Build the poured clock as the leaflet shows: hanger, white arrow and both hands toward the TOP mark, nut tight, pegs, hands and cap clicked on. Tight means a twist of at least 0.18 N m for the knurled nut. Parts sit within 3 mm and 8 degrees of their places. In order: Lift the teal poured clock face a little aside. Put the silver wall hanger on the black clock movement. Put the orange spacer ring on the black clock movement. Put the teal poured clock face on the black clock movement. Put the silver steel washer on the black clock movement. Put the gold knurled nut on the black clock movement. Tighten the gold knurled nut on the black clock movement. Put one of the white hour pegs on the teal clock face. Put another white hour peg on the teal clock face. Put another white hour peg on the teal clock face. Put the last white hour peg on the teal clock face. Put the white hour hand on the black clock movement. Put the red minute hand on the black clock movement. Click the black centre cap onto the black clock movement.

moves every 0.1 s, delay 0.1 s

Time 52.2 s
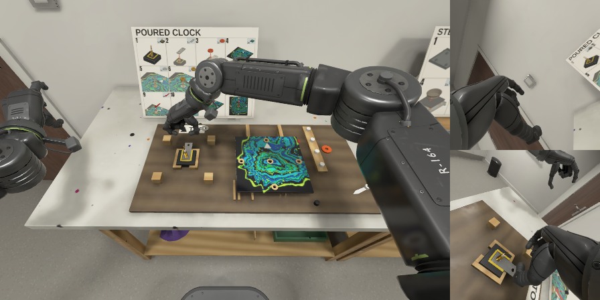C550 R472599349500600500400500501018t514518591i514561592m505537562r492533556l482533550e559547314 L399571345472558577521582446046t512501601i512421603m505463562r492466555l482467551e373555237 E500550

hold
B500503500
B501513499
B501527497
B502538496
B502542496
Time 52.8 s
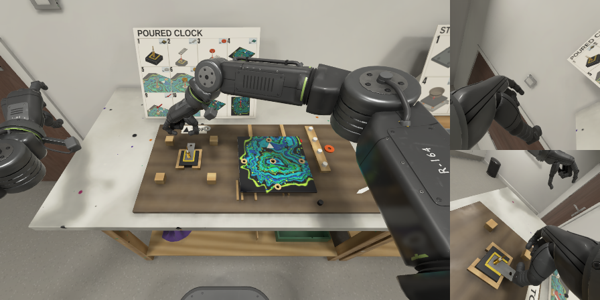C550 R471599349500600500400500501018t514518591i514561592m505537562r492533556l482533550e556547314 L399570345471557577520582446046t512501601i512421603m505463562r492466555l482467551e370555237 E500550

B502538496
B501527497
B501512499
hold
hold
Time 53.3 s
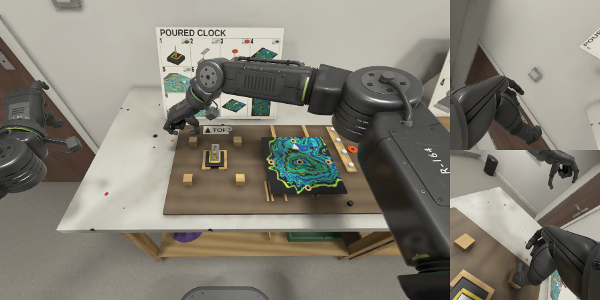C550 R473599349501600500400501501018t514518591i514561592m505537562r492533556l482533550e562547314 L400571345472558577521582446046t512501601i512421603m505463562r492466555l482467551e375555238 E500550

hold
hold
hold
hold
hold
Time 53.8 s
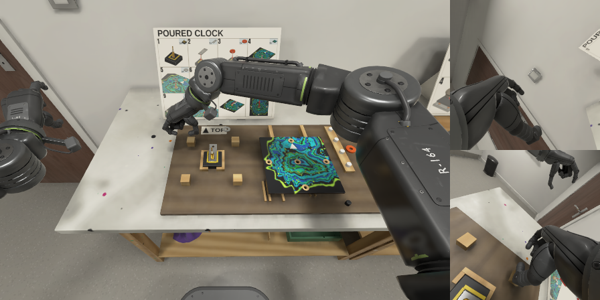C550 R472599349501600500400501501018t514518591i514561592m505537562r492533556l482533550e559547314 L399571345472558577521582446046t512501601i512421603m505463562r492466555l482467551e373555237 E500550

R525500500500506500500t500498500i500503500
R547500501500512500500t499495500i499505500
R566500501500517500500e561487488
R573500501500518500500e564487483
R575501501500519500500e563488478
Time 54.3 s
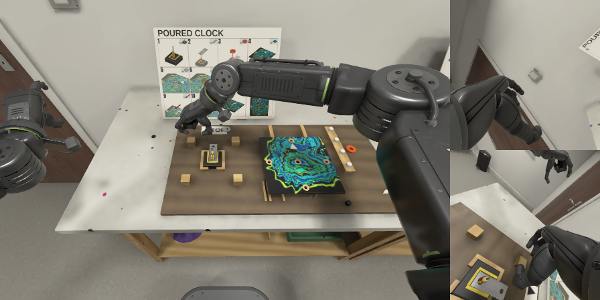C550 R483599349500600500401500511024t513514591i513565592m505537562r492533556l482533550e570545312 L399571345472558577521582446046t512501601i512421603m505463562r492466555l482467551e373555237 E500550

R574501502499519500500e559492475
R574503502499519500500e557494471
R574504502499519500500e553498469
R575506501500519500500e549499467
R575506501500519500500e546502465
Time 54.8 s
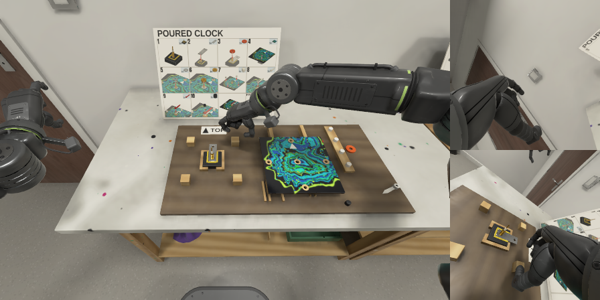C550 R513600351500600500407500537025t513513591i513565592m505537562r492533556l482533550e595542302 L399571345472558577521582446046t512501601i512421603m505463562r492466555l482467551e372555237 E500550

R575507501500519500500e543503463
R574506502499519500500e538504463
R574506502499519499500e534505463
R574506502499519499500e531506462
R573507502500519499500e527507464 L500499499
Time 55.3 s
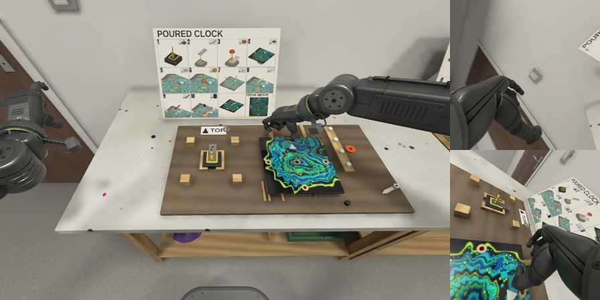C550 R543603352499600500421499561025t513513591i513565592m505537562r492533556l482533550e613543287 L399571345472558577521582446046t512501601i512421603m505463562r492466555l482467551e372555237 E500550

R573507502500519499500e523507466
R573506502500519499500e521508466
R574506502500519500500e518507467
R574506502500519500500
R573507502500519499500
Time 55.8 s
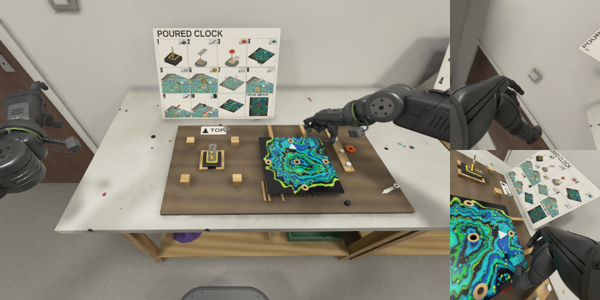C550 R573606353499600500440500580025t513513591i513565592m505537562r492533556l482533550e623546272 L399571345472558577521582446046t512501601i512421603m505463562r492466555l482467551e372555238 E500550

R572507501500519499500
R568508501500518499500
R551513500500514499500
R530517500
R513514500
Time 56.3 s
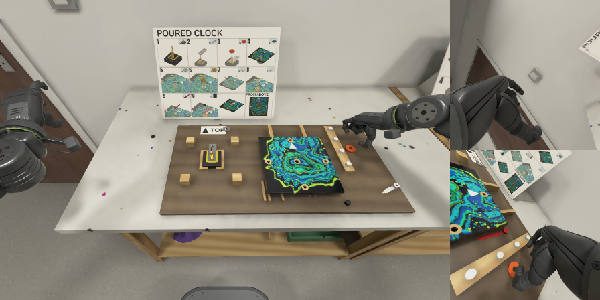C550 R601609354499600500462500592025t513513591i513565592m505537562r492533556l482533550e627549263 L399570345472558577521582446046t512501601i512421603m505463562r492466555l482467551e372555238 E500550

R504509500
hold
R500500499
hold
hold
hold
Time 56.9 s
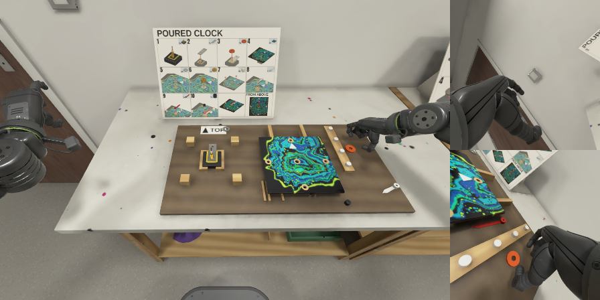C550 R604613355500600500465500594025t513513591i513565592m505537562r492533556l482533550e627550263 L399570345471558577521582446046t512501601i512421603m505463562r492466555l482467551e372555238 E500550

hold
R499499500
R498499500
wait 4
R499502499
R499504498
R498506498
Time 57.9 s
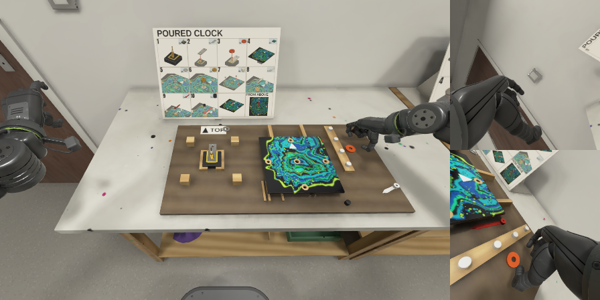C550 R604613355500600500465500594025t513513591i513565592m505537562r492533556l482533550e626550263 L399570345471558577521582446046t512501601i512421603m505463562r492466555l482467551e372555238 E500550

R498506498
R498507498
R499507498
R500507499
R500506499
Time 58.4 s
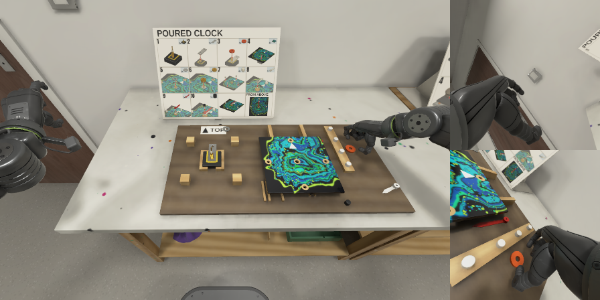C550 R603616354500600500465500593025t513513591i513565592m505537562r492533556l482533550e626551264 L399570345471558577521582446046t512501601i512421603m505463562r492466555l482467551e372555238 E500550

R500507499
R500507499
R500507499e500499503
R500506499e500499503
R500506499e499500503
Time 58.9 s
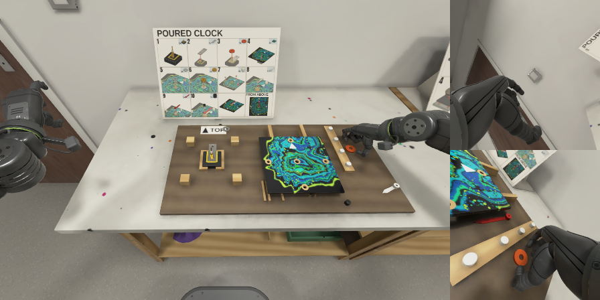C550 R603619355500600500465500594025t513513591i513565592m505537562r492533556l482533550e626551264 L399570345472558577521582446046t512501601i512421603m505463562r492466555l482467551e372555238 E500550

R500506499e500501503
R499505499e499501503
Re499500502
R500499499
hold
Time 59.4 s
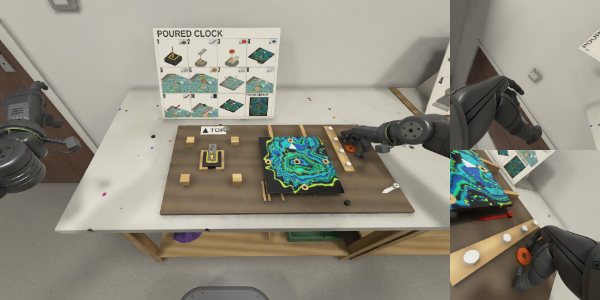C550 R603621355500600500465500594025t513513591i513565591m505537562r492533556l482533550e626551265 L399571345472558577521582446046t512501601i512421603m505463562r492466555l482467551e372556238 E500550

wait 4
Rt501504500i501496500
Rt501505500i501495500
R499499499
Ri500495500
Ri500495500
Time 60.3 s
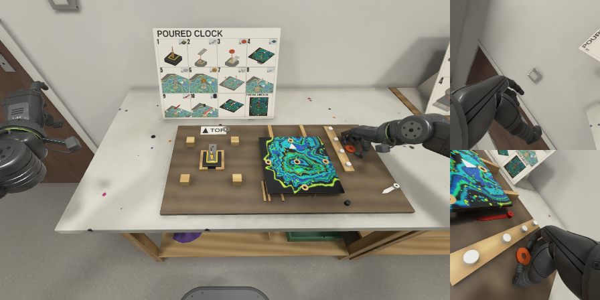C550 R603621355500600500465500594019t514517591i514561592m505537562r492533556l482533550e626551265 L399571345471558577521582446046t512501601i512421603m505463562r492466555l482467551e372555238 E500550

Rt500501500i500495500
R500500499t500503500i500495500
Rt500501499i500499499
R500501499t500503498i500497498m500500499r500501499l500500499
Rt500506498i501494497m500500497r500500497l500500498
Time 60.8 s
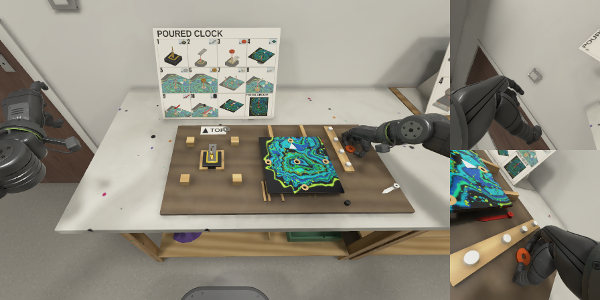C550 R603621355500600500465500594016t514518591i514557592m505537562r492533556l482533550e626551265 L399571345472558577521582446046t512501601i512421603m505463562r492466555l482467551e372555238 E500550

Ri501494498l501500498
Rm500500497l501500498
Rm500500497r500500498l501501498
Rr500500498
Rm500500497r500500498l500500498
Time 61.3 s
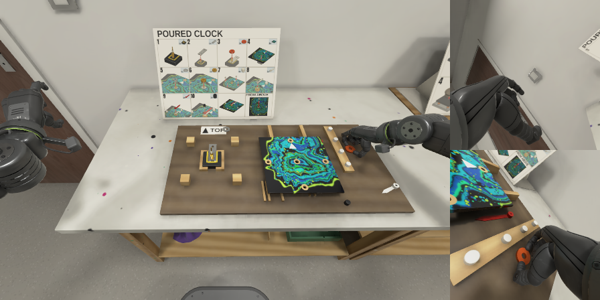C550 R603621355500600500465500594014t514520591i514557591m505537558r492533553l483533547e626551265 L399571345472558577521582446046t512501601i512421603m505463562r492466555l482467551e372555238 E500550

hold
Rm500500498r500500498l500500498
Rm500500498r500500498
R500499499
R500496499
R500491500m500501499r500501499l500501499
R500482499
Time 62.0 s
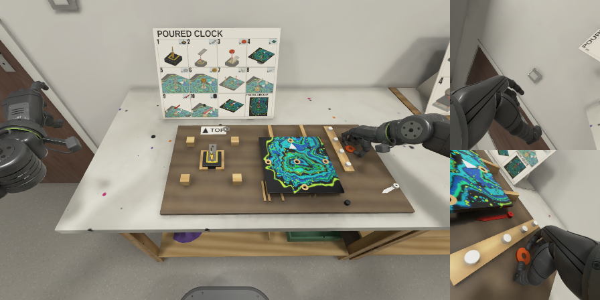C550 R603621354500600500465500594014t514520591i514557591m505537554r492533549l482533544e626551265 L399571345472558577521582446046t512501601i512421603m505463562r492466555l482467551e372555238 E500550

R499473499
R488469497
R472469496t501504498m500500499r500501499l500501499
R452475494
R438482493
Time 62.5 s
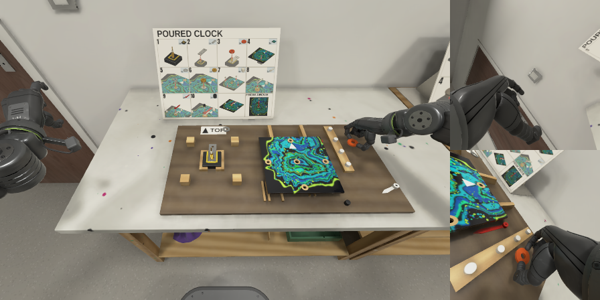C550 R600612354500600500465500594015t514520591i514557592m505538553r492534548l482535543e626549263 L399571345471558577521582446046t512501601i512421603m505463562r492466555l482467551e372555238 E500550

R430488492e493490517
R427491491500500501500r499501499e490489523
R425492491t500506498i502491497e487489528
R425492491e483490533
R425492491e479492537
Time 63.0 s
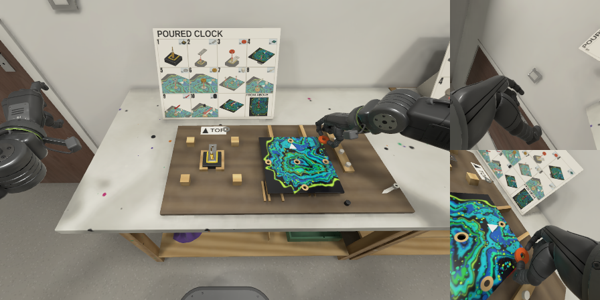C550 R573606351500600500465500594014t515520591i514557592m505538552r491536547l482535542e624546270 L399571345471558577521582446046t512501601i512421603m505463562r492466555l482467551e372555238 E500550

R425492490e473491541
R425493490e470491542
R425492490501500501500e465491543
R426492490e459493544
R426492491e452491544
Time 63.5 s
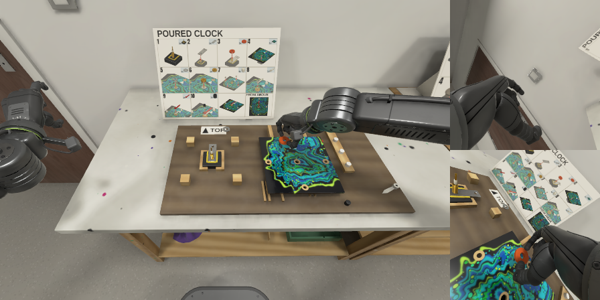C550 R542603348500600500465500594014t515520591i515556592m505538552r491536547l482535542e613542287 L399571345471558577521582446046t512501601i512421603m505463562r492466555l482467551e372555238 E500550

R426492491
R426493491
R425494490
R426495490e436497532
R436500491e442499525
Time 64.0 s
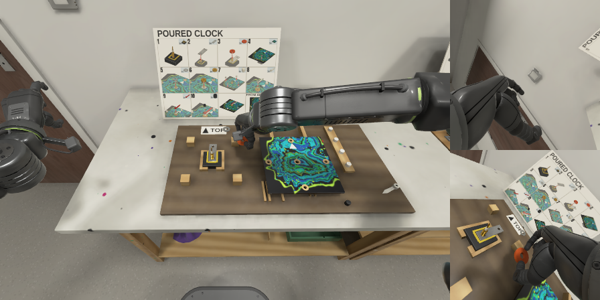C550 R511600345500600500465500594014t515520591i515556592m505538552r491536547l482535542e591539303 L399571345471558577521582446046t512501601i512421603m505463562r492466555l482467551e372555237 E500550

R451507492
R470509494
hold
hold
R500500499
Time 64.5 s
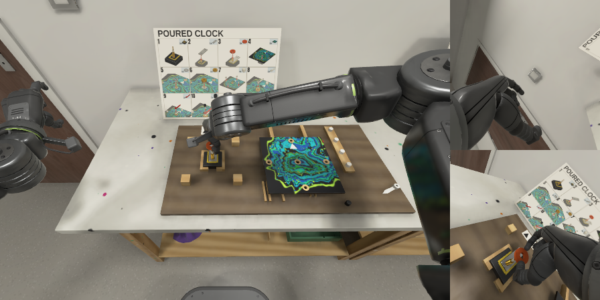C550 R492602342500600500465500594014t515520591i515556592m505538552r491536547l482535542e574540311 L399571345472558577521582446046t512501601i512421603m505463562r492466555l482467551e373555237 E500550

hold
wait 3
R502500499
R503500499
hold
hold
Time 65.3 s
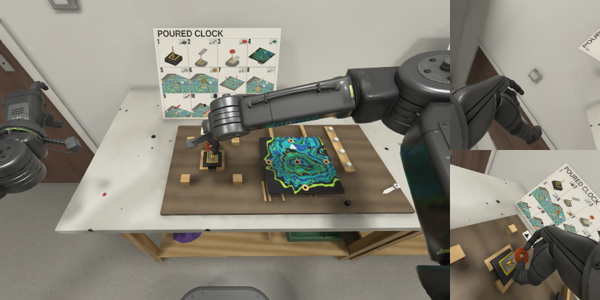C550 R492603342500600500465499594014t515520591i515556592m505538552r491536547l482535542e574540311 L399571345472558577521582446046t512501601i512421603m505463562r492466555l482467551e372555237 E500550

hold
hold
R501501500
R502503500
R502505500
R502506499
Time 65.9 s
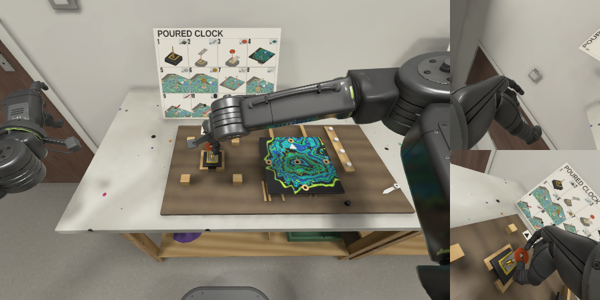C550 R492603342500600500465499594014t515520591i515556592m505538552r491536547l482535542e574541311 L399571345472558577521582446046t512501601i512421603m505463562r492466555l482467551e372555237 E500550

R502507499
R501507499
R501507499
R501507499
R501507499
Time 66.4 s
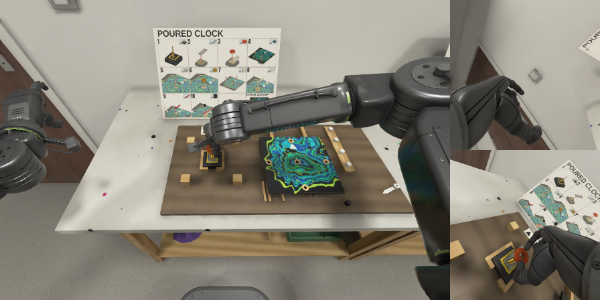C550 R493606342500600500465500594014t515520591i515556592m505538552r491536547l482535542e574543311 L399571345472558577521582446046t512501601i512421603m505463562r492466555l482467551e372555237 E500550

R501507499
R501507499
R501507499
R501506499
R501504499
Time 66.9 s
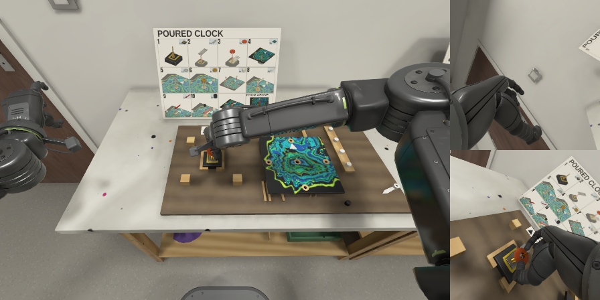C550 R493610342500600500465500594014t515520591i515556592m505538552r491536547l482535542e574545311 L399571345472558577521582446046t512501601i512421603m505463562r492466555l482467551e372555237 E500550

R501503499
R501502499
R501503499500500501500
R501505499499500503500
R501506499498500505500
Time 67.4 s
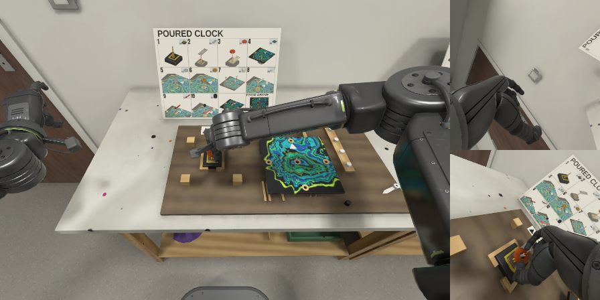C550 R493611342499600500465499594014t515520591i515556592m505538552r491536547l482535542e574546311 L399571345472558577521582446046t512501601i512421603m505463562r492466555l482467551e372555237 E500550

R502507499498500506500
R502507499498500506500
R502507499498500506500e507507498
R501506499e504504499
R501504499499500503500
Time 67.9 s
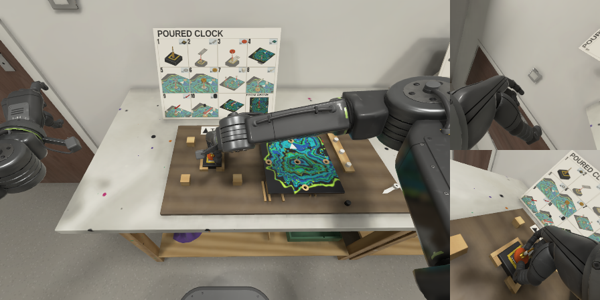C550 R493614342491600497465499594014t515520591i515556592m505538552r491536547l482535542e577549311 L399571345472558577521582446046t512501601i512421603m505463562r492466555l482467551e372555237 E500550

R501503499
R501502499
hold
hold
R501500499
hold
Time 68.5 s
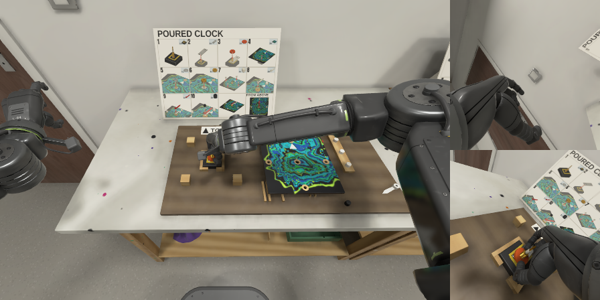C550 R493616342490599497465500594014t515520591i515556592m505538552r491536547l482535542e578550311 L399571345472558577521582446046t512501601i512421603m505463562r492466555l482467551e372555237 E500550

hold
Rt501504498i500495498
Rt500501500i500499500
Rt500499500i500501500
Rt499498500i500502500
Rt499497500i500503500
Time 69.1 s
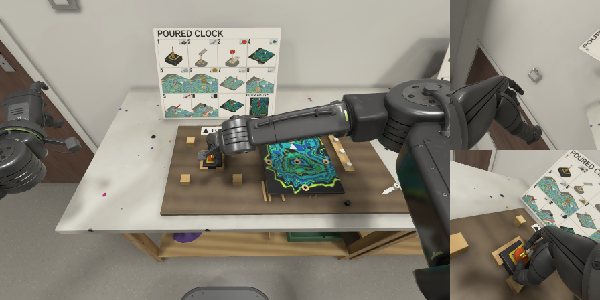C550 R493616342490599497465500594015t515520591i515557592m505538552r491536547l482535542e578550311 L399571345472558577521582446046t512501601i512421603m505463562r492466555l482467551e372555237 E500550

Rt499494500i499507500m500499504r500500502l500499503
Rt498490500i498512499m500500505r500499503
Rt499486506i498515505m500500506r500498506l501498505
Rt499485511i499513510m500500505r500499503l500499502
Rt500491509m500500504l501498503
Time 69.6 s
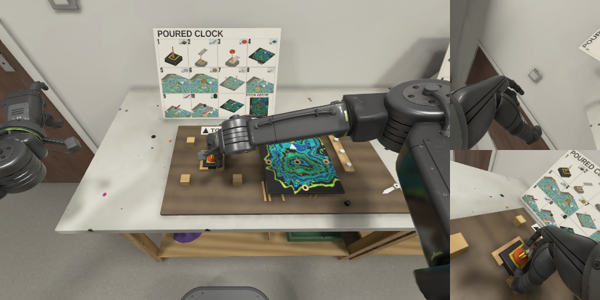C550 R493616342490599497465500594035t513507595i513572595m505537558r491534551l482534546e578550311 L399571345472558577521582446046t512501601i512421603m505463562r492466555l482467551e372555237 E500550

Rt500496504i500505505m500499503r500500502
Rt500499501i500503502m500500502l501499502
hold
Rm500500501r500500502l500500501
R501496499 L510501499494500498500
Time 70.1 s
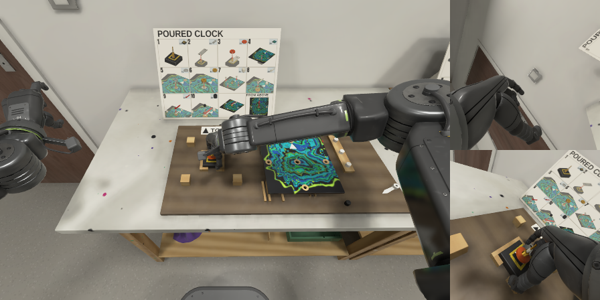C550 R493616342490599497465499594046t513500602i512580603m505537562r491534554l482532549e578550311 L399571345472558577521582446046t512501601i512421603m505463562r492466555l482467551e372555238 E500550

R501486499 L530505499481500493500
R501477499r500500501l500501501 L550510499468500488500
R501470499i500499500 L564513499460500485500
R505468499 L569515497458501486500
R514467499500501500500e514478493 L569516495461502487500
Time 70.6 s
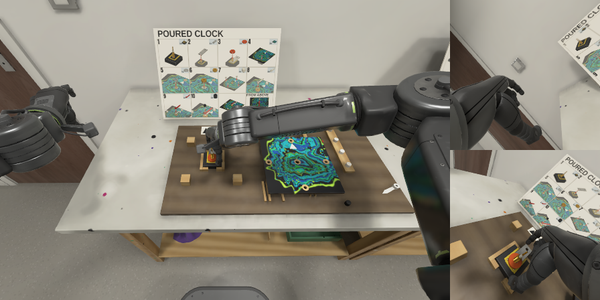C550 R493609342490599497465499594046t513500602i513580603m505536562r491534555l482533550e579547310 L414575345481583553531556423046t512501602i512421603m505463562r492466555l482467551e373549249 E500550

R527472498499503501500e525481488 L569517494468504488500e528462560
R542481497499505502500e538488482 L569517493479505490500e531465553
R554491496499507503500e548497476 L569517493488506492500e533468548
R562498496499507503500e552502470 L569518493493507493500e536471546
R564501495499508503500 L568519494495508493500e540474544
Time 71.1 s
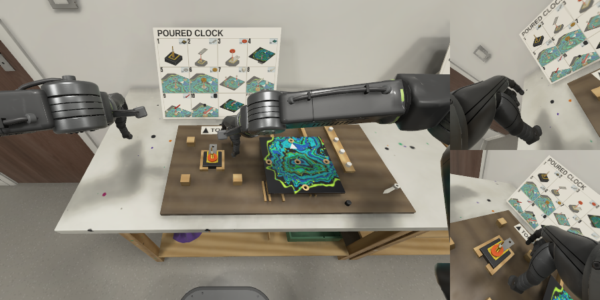C550 R507600342487599497470499595046t513500602i513579603m505536562r491534555l482533550e590541305 L443583342497598522531522407046t512501602i512421603m505463562r492466555l482467551e384533273 E500550

R564503495498507502500 L567520493496508493500e542482543
R564504495498508502500 L567519493496508493500e544489542
R563504495499508503500 L567519493496508493500e549489540
R563504495499508503500 L567518494496507493500e553492538
R564504495499507503500 L568517494496507493500e552497535
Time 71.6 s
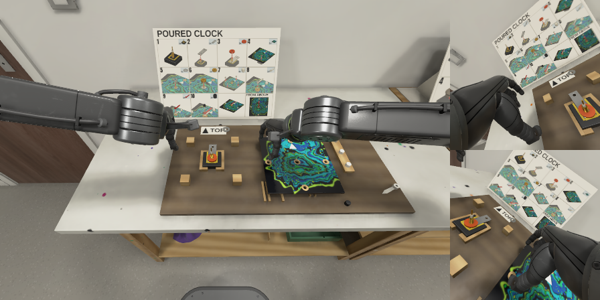C550 R532601340482598497481500598046t513500602i513579603m505536562r491534555l482533550e611543289 L470591340507599515522513403046t512501602i512421603m505463562r492466555l482467551e401526291 E500550

R564503496499507502500 L568515494496507493500e551504532
R563503496499507502500 L568515494496508493500e551509529
R562503496499508502500 L568515494496508493500e550513526
R562504495499508503500 L568515494496507493500e551516523
R562504495500508503500 L568515494496507493500e551518520
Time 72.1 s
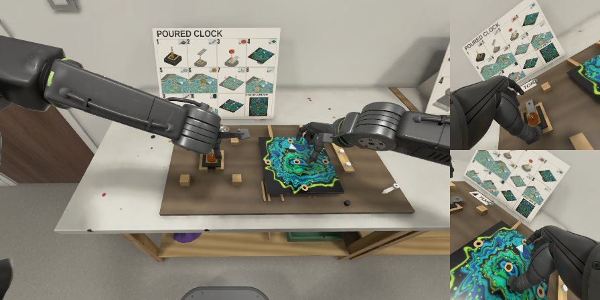C550 R561603339478597498492501600046t513500602i513579603m505536562r491534555l482533550e626548264 L501599338518598507512505401046t512501602i512421603m505463562r492466555l482467551e427527306 E500550

R563504495500508503500 L567514494496507493500e549524517
R556505496500507502500 L560516495496506494500e543527514
R542510497500505501500 L546518496497505495500
R525511498500503501500 L530517498
R511508498 L514511499
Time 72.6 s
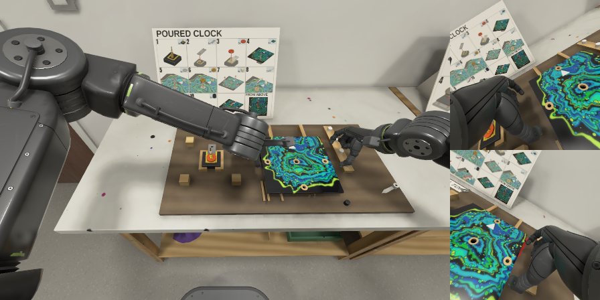C550 R580606338474597500500500600046t513500602i513579603m505536562r491534555l482533550e629551251 L523605336524597501505499400046t512501602i512421603m505463562r492466555l482467551e441535312 E500550

L505505500
hold
R499500499
hold
hold
hold
